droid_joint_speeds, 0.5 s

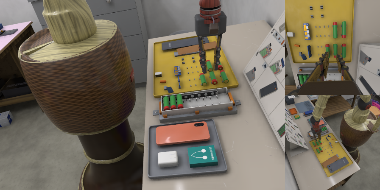R joints 3 20 36 103 -2 23 -96, 492 -29 837, -5 -1 -100, 100 8 -5, 27. Torso joints 257. Camera 435 -822 1314, -20 79 -58, 98 11 -19

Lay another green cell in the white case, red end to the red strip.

[-0.03, 0.07, 0.04, -0.04, 0.01, -0.10, 0.03, 0.80, 0.000]
